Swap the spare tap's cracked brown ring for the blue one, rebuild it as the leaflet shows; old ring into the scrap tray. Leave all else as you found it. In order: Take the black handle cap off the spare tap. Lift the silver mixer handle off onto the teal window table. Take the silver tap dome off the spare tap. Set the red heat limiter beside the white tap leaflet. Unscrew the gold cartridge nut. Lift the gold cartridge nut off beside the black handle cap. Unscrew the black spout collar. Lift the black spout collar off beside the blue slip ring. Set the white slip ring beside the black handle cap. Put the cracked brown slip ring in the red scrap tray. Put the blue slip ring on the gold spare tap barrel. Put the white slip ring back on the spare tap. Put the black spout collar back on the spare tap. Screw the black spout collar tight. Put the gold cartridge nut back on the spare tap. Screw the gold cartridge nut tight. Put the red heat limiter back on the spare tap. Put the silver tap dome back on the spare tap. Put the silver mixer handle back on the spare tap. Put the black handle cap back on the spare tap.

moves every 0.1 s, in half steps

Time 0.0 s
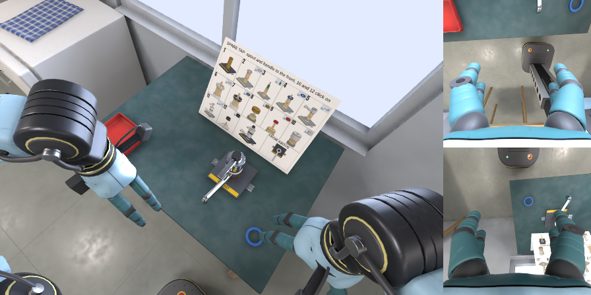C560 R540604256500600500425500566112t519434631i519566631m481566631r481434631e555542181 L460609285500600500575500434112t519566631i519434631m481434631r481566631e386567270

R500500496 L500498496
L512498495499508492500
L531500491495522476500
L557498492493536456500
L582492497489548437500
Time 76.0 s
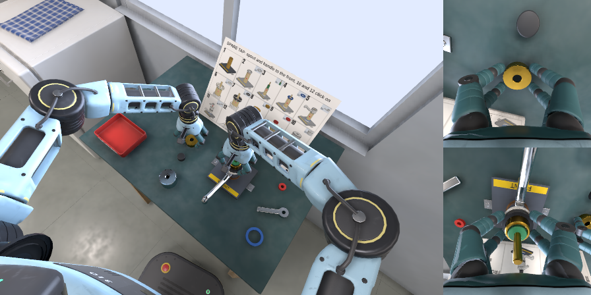C560 R519667327500600500411500546037t519474631i519527631m481528631r481473631e555587263 L481684360500600500404500529041t519529631i519472631m481472631r481528631e420600324

R500500498500448500500t500515495i500476491m500474491r500524492 L495404490500516500500t499506500i500494500m500494500r500506500
R500498498500422500500t500519493i500468487m500468487r500530488 L490380483500534500500e468436499
R500498496500392500500 L481366470500560500500
R502498496500368500500t499517494i500470487m500471488 L473364459500586500500
R502498496500354500500r500529488 L468376449500608502500
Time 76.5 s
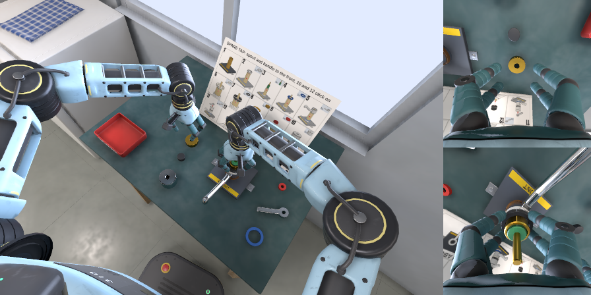C560 R519667327500600500401500487032t519476630i519524631m481525631r481475631e555589263 L479661356501600501419500558049t518533631i519468631m481468631r481532631e412589324

R502498496500346500500 L464392446498618502500
R500498496500344500500 L468418449498610502500
R500498496500344500500e500508500 L473440459498590502500
R500498496500344500500 L483464472498558502500
R500498496500344500500 L490482483498532502500
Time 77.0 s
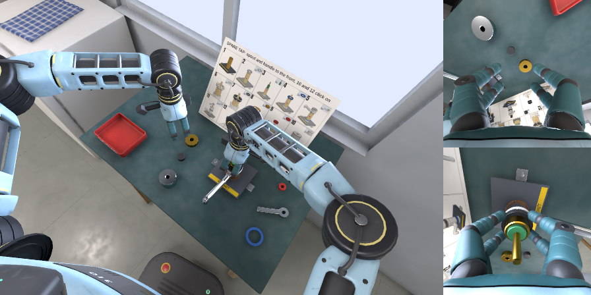C560 R519667327500600500461500408032t519476630i519524631m481525631r481475631e556591263 L473648348500600500467500594049t518533631i519468631m481468631r481532631e402583322

R500498496500344500500
R500498496500344500500
R500498496500344500500
R500496496500344500500
R502498496500344500500
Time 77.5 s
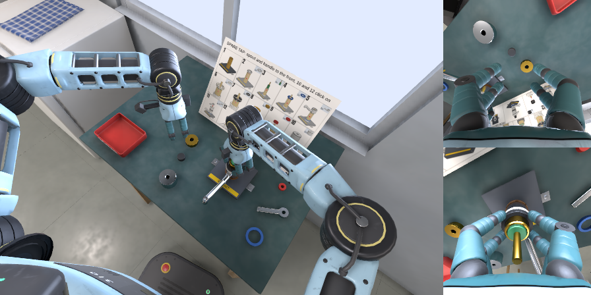C560 R519667328500600500560500420032t519476630i519524631m481525631r481475631e557593263 L473647348499600500470500595049t518533631i519468631m481468631r481532631e402583322

R500498496500344500500
R500498496500344500500
R502498496500344500500e500506500 L502498496
R502496496500344500500
R502498496500344500500
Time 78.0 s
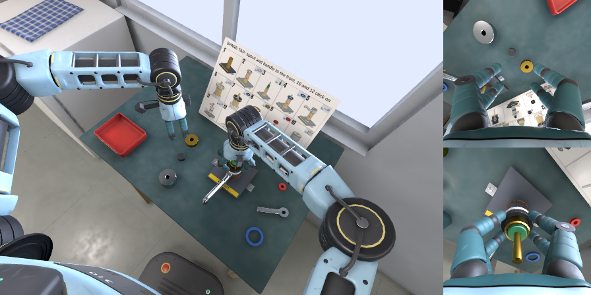C560 R519667328500600500599500511032t519476630i519524631m481525631r481475631e557595263 L473647348499600500470500595049t518533631i519468631m481468631r481532631e402583322

R502498496500344500500
R502498496500344500500
R502498496500344500500
R502498496500344500500
R502498496500344500500
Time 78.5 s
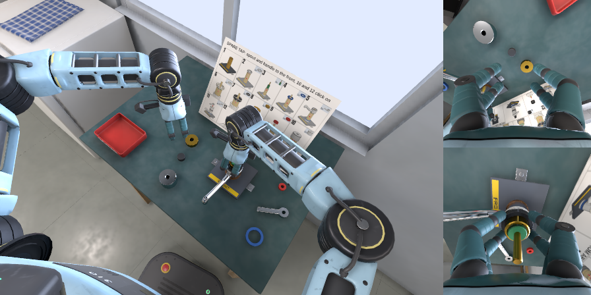C560 R519667328500600500540500591032t519476630i519524631m481525631r481475631e558596263 L473647348499600500470500595049t518533631i519468631m481468631r481532631e402583322

R502498496500348500500
R502498496500370500500
R502498496500398500500e496498502
R502498496500436500500
hold
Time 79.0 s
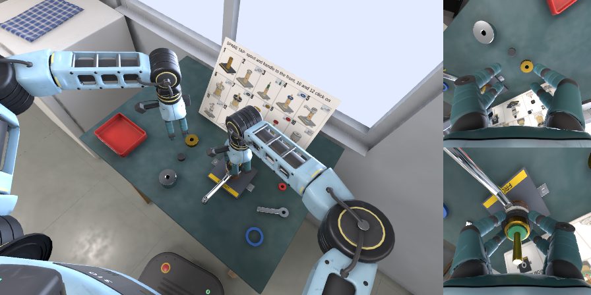C560 R519667327500600500468500595032t519476630i519524631m481525631r481475630e558597262 L473647348499600500470500595049t518533631i519468631m481468631r481532631e402583322

hold
hold
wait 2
R502498496500502500500t499513496i501477492m501477492r501523492
R502498496500510500500t500504499i500492498m500492498r500508498
R502498496500536500500t500499500i500501500m500501500r500499500
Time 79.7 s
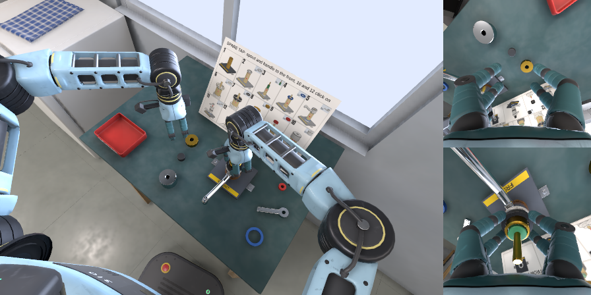C560 R519667327500600500466500594033t519475630i519525631m481525631r481475631e558596262 L473647348499600500470500595049t518533631i519468631m481468631r481532631e402583322

R502498496500568500500t500497500i500503500m500503500r500497500
R502498498500602500500t500496500i500503500m500503500r500496500
R500498498500628500500
R500498498500644500500
R500498496500652500500i500501500
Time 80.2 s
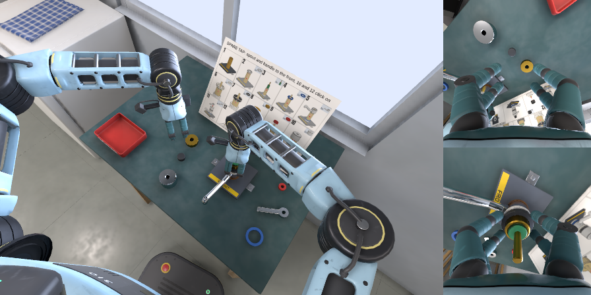C560 R519667327500600500529500596042t519471630i519529631m481529631r481471631e558596263 L473647348499600500470500595049t518533631i519468631m481468631r481532631e402583322

R500498496502656500500m500501500r500499500
R500498498502656500500i500501500r500499500
R500498498502656500500i500501500e496492502
R500498498500656500500t499499501m500501500r500499500
R502500498500656500500t499498501i500501500
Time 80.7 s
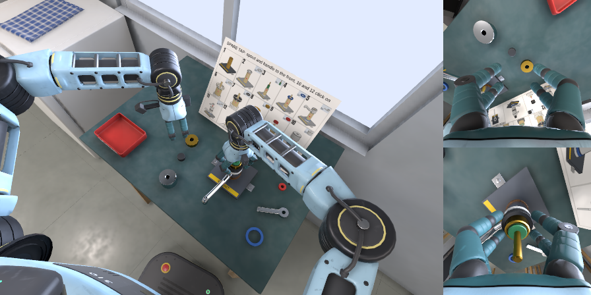C560 R519666327500600500597500524043t519471630i519530631m481530631r481470631e557595263 L473647348499600500470500595049t518533631i519468631m481468631r481532631e402583322

R502500496500656500500r500499500
R502500496500656500500
R500498496500656500500
R500498498500656500500e494490503
R500498498500656500500
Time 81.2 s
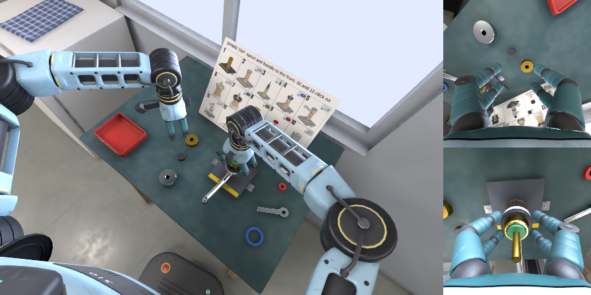C560 R519667327500600500569500428045t518469631i519530631m481531631r481470631e557594263 L473647348499600500470500595049t518533631i519468631m481468631r481532631e402583322

R500498498500656500500
R500498498500656500500
R500498498500654500500
R500500496500654500500
R500500496500656500500
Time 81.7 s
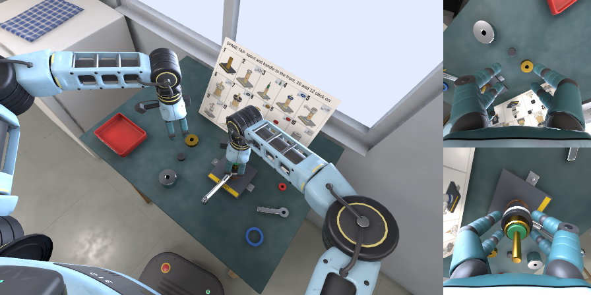C560 R519666327500600500473500404045t518469631i519530631m481531631r481470631e557592263 L473647348499600500470500595049t518533631i519468631m481468631r481532631e402583322

R502500496500656500500e492488505
R502498498500656500500
R500498498500656500500
R500498498500656500500
R500498496498652500500
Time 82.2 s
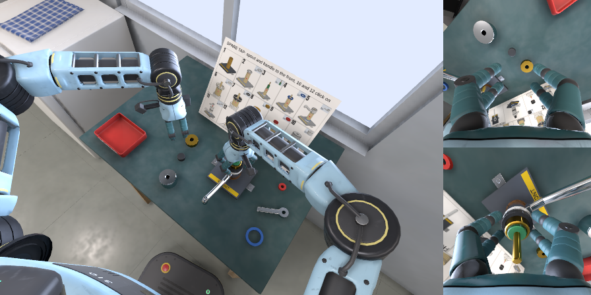C560 R519667327500600500403500475045t518469631i519530631m481531631r481470631e556589263 L473647348499600500470500595049t518533631i519468631m481468631r481532631e402583322

R500498498500638500500
R500498498500620500500
R500498498500600500500
R500500496500580502500
R502500496500552502500
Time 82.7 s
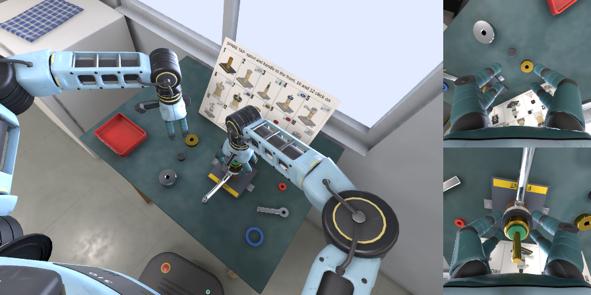C560 R519666327500600500415500552045t518469631i519530631m481531631r481470631e555587264 L473647348499600500470500595049t518533631i519468631m481468631r481532631e402583322

R502500496500528500500
hold
hold
R500498498
hold
Rt500505500i500495500m500495500r500504500
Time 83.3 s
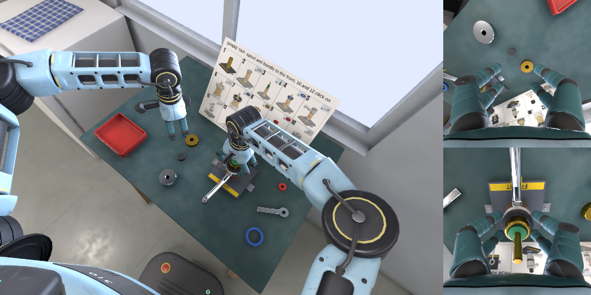C560 R519667327500600500422500562045t518469631i519530631m481531631r481470631e555587264 L473647348499600500470500595049t518533631i519468631m481468631r481532631e402583322

R500498498500498500500
R500498498500490500500t500505500i500495500m500495500r500504500
R502498498500460500500t500505500i500501500m500501500r500504500e498500500
R502498496500426500500t500502499i500496499m500496499
R502498496502390500500t500506498i500488497m500489497r500511498
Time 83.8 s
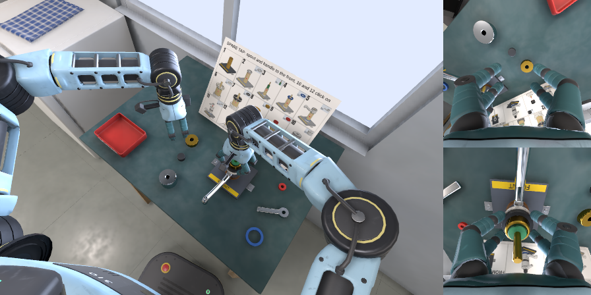C560 R519666327500600500413500549038t518475631i519528631m481528631r481473631e555587264 L473647348499600500470500595049t518533631i519468631m481468631r481532631e402583322

R500498498500366500500t500509497i500481495m500482495r500516496
R500498498500352500500t500511497i500480494m500480494r500518495
R500498498500346500500i500482495m500482495
R500498496500344500500
R500498496500344500500
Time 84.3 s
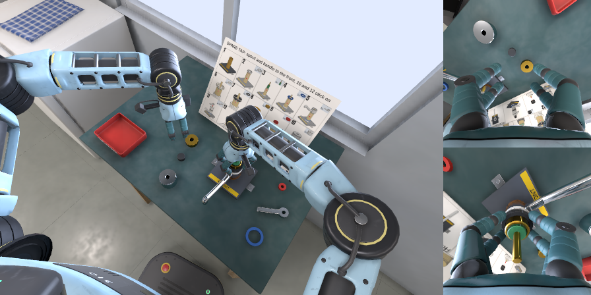C560 R519666327500600500409500458034t519476630i519526631m481525631r481474631e556590263 L473647348499600500470500595049t518533631i519468631m481468631r481532631e402583322

R500498496500344500500
R500498496500344500500
R500498496500344500500
R500498496500344500500
R500498496500344500500
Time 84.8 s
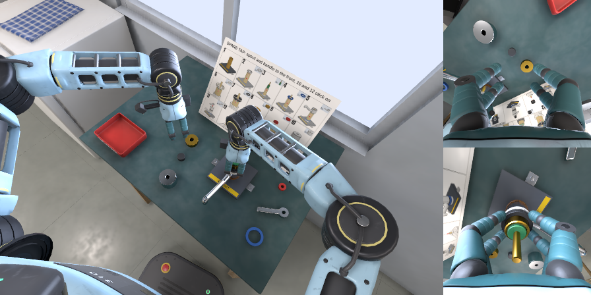C560 R519666327500600500491500400034t519476630i519525631m481525631r481474631e557592263 L473647348499600500470500595049t518533631i519468631m481468631r481532631e402583322

R500498496500344500500e498508502
R500498496500344500500
R500498496500346500500
R500498496500346500500
R500498496500344500500
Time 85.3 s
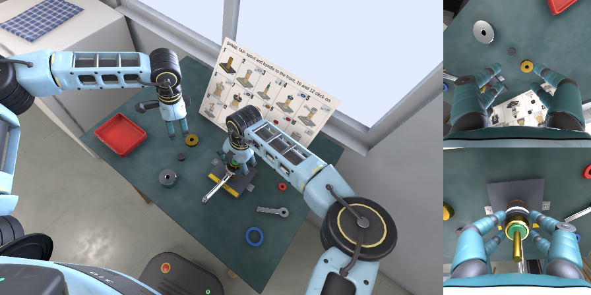C560 R519666328500600500581500442034t519476630i519525631m481525631r481474631e557594263 L473647348499600500470500595049t518533631i519468631m481468631r481532631e402583322

R500498496500344500500
R500498496500344500500
R500498496500344500500
R502498496500344500500e500506500
R502498496500344500500
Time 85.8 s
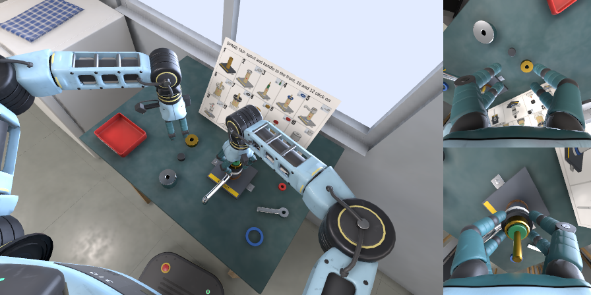C560 R519666328500600500591500541034t519476630i519525631m481525631r481474631e558596263 L473647348499600500470500595049t518533631i519468631m481468631r481532631e402583322

R502498496500344500500
R502498496500344500500
R502498496500344500500
R502498496500348500500
R502498496500358500500
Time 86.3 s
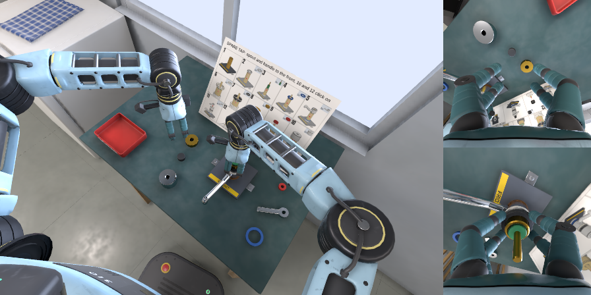C560 R519666327500600500511500599034t519476630i519525631m481525631r481474631e558597262 L473647348499600500470500595049t518533631i519468631m481468631r481532631e402583322

R502498496500396500500
R502498496500438500500
hold
Rt499509498i501483495m501483495r501518494
hold
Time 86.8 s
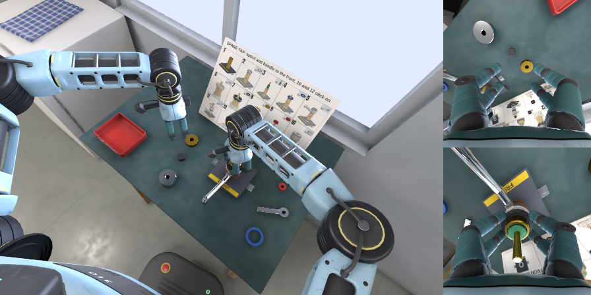C560 R519666327500600500465500594034t519476630i519526631m481525631r481474631e558597262 L473647348499600500470500595049t518533631i519468631m481468631r481532631e402583322

hold
R502498496500502500500t500507498i501487496m501487496r501514496
R502498496500510500500t500502499i500495499m500496499r500505499
R502498496500536500500t500499500i500501500m500501500r500499500e496494502
R502498498500568500500t500497500i500503500m500503500r500497500
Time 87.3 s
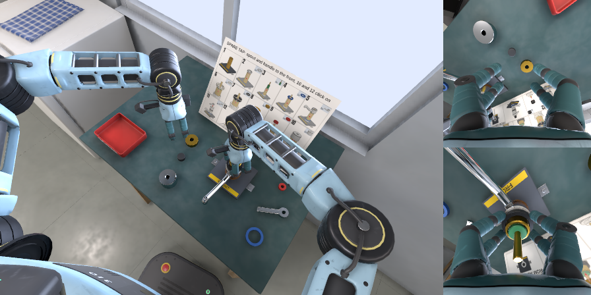C560 R519666327500600500473500596037t519474630i519528631m481528631r481473631e558597262 L473647348499600500470500595049t518533631i519468631m481468631r481532631e402583322

R502498498500602500500t500496500i500503500m500503500r500496500
R500500498500628500500
R500500498502644500500t500498500
R500500498502652500500t500498500i500501500m500501500
R500498498502656500500e496492502
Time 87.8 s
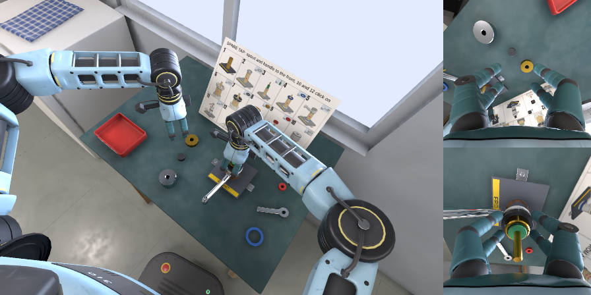C560 R519666327500600500557500582044t519470630i519530631m481530631r481470631e558596263 L473647348499600500470500595049t518533631i519468631m481468631r481532631e402582322

R500498496500656500500i500501500m500501500
R500498496500656500500
R500498498500656500500
R500498498500656500500
R502498498500656500500t500499500
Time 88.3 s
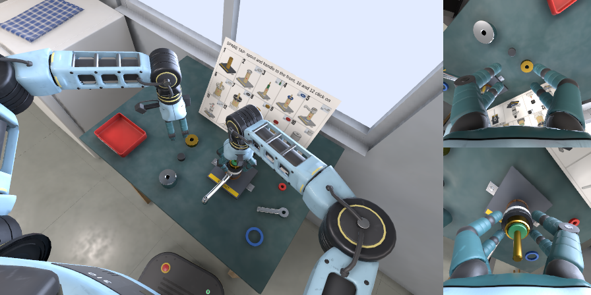C560 R519666327500600499600500492045t519470630i519531631m481531631r481470631e557595263 L473647348499600500470500595049t518533631i519468631m481468631r481532631e402582322

R502498496500656500500t500499501e496492502
R502500496500656500500
R500500496500656500500
R500498498500656500500
R500498498500654500500
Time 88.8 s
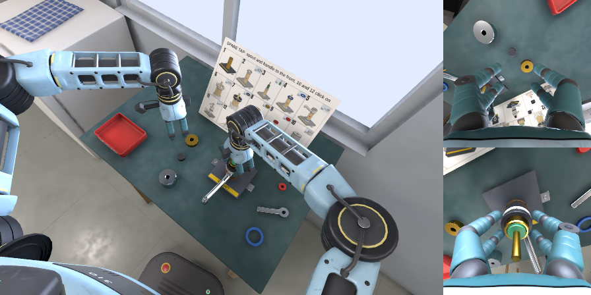C560 R519666327499600500543500410046t519469631i519531631m481531631r481470631e557593263 L473647348499600500470500595049t518533631i519468631m481468631r481532631e402583322

R500498498500654500500
R500498498500656498500e492488503
R500498498500656498500
R500498498500656500500
R500498496500656500500
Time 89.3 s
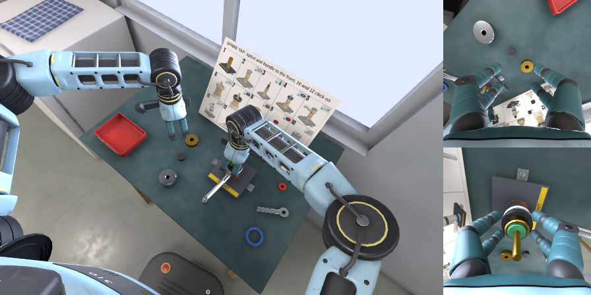C560 R519666328500600500444500417046t519469631i519531631m481531631r481470631e556591263 L473647348499600500470500595049t518533631i519468631m481468631r481532631e402583322

R500500496500656500500
R500500496500656500500
R500498498500656500500e490486503
R500498498500652500500
R500498498500638500500
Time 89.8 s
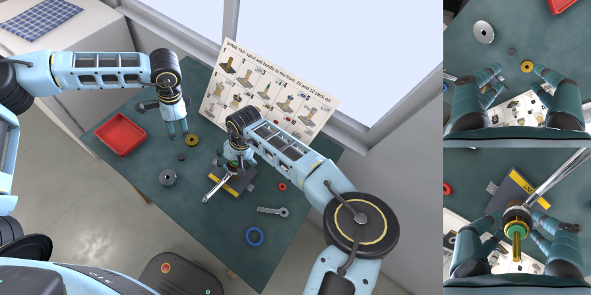C560 R519666327500600500400500506046t519469631i519531631m481531631r481470631e555588263 L473647348499600500470500595049t518533631i519468631m481468631r481532631e402583322

R502498498500620500500
R502500498500598502500
R502500496500578502500
R502500496500552500500
R500498496
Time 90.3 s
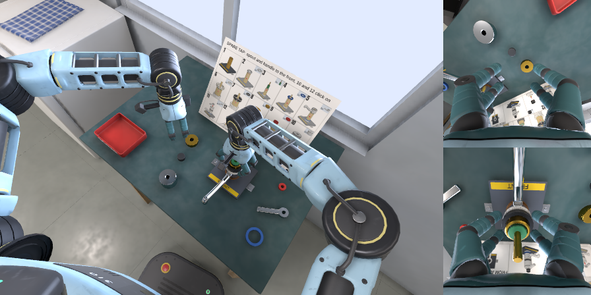C560 R519666327500600500420500560046t519469631i519531631m481531631r481470631e555587263 L473647348499600500470500595049t518533631i519468631m481468631r481532631e402583322

hold
hold
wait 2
R502498498500496500500t500505500i500495500m500495500r500505500
R500498498500488500500
R500498498500460500500t500505500
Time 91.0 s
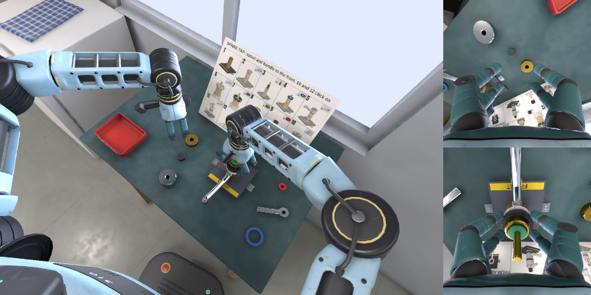C560 R519666327500600500421500561040t519472631i519528631m481528631r481472631e554587264 L473647348499600500470500595049t518533631i519468631m481468631r481532631e402583322

R500500498500426500500t500506500i500495500m500501500r500499500
R502500496500390502500t500503499i500496499m500496499r500505499
R502500498502366502500t500507497i500489497m500488497r500513497
R500500498500354500500t500511497i500483495m500480495r500520495
R500498498502348500500t500511497i500483495m500481495
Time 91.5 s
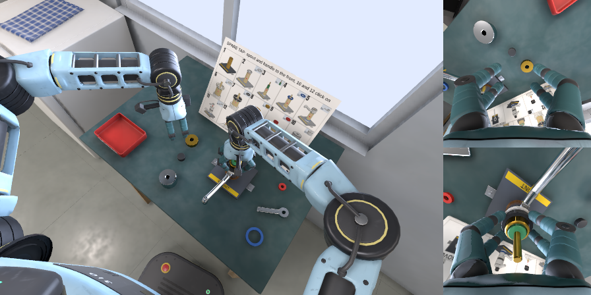C560 R519666327500600500400500498033t519475630i519525630m481527631r481474631e556589263 L473647348499600500470500595049t518533631i519468631m481468631r481532631e402583322

R500498498500346500500
R500498498500344500500e502512500
R500498498500344500500
R500498498500344500500
R500498498500344500500
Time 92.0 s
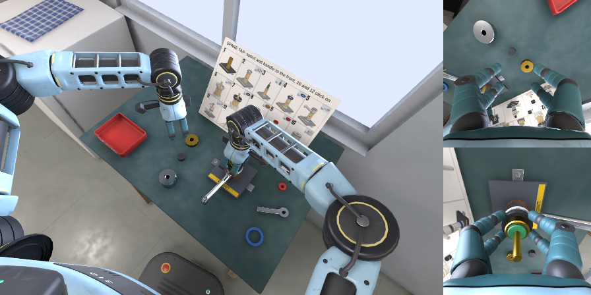C560 R519666327500600500451500413032t520476630i519524630m481526631r481474631e556591263 L473647348499600500470500595049t518533631i519468631m481468631r481532631e402583322

R498498496500344500500
R498498496502344500500
R498498496500344500500
R498498496500344500500e498508502
R498498496500344500500
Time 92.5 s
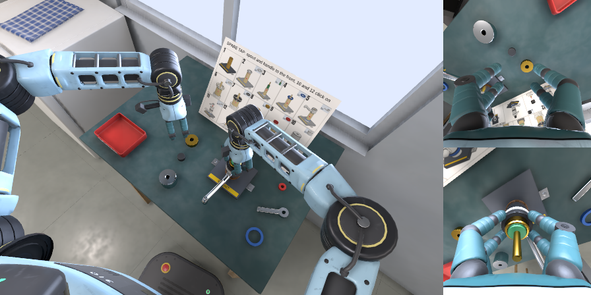C560 R519666328500600500551500414032t520476630i519524630m481526631r481474631e557593263 L473647348499600500470500595049t518533631i519468631m481468631r481532631e402583322

R500498496500344500500
R500498496500344500500
R499498494500344500500
R499498494500344500500
R499498494500344502500
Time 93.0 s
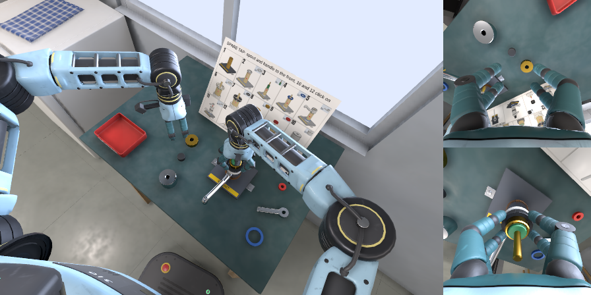C560 R519666328500600500600500501032t520476630i519524630m481526631r481475631e557595263 L473647348499600500470500595049t518533631i519468631m481468631r481532631e402582322

R499498494500344500500
R499498494500344500500
R502498496500344500500
R502498496500344500500e498500500
R502498496500344500500
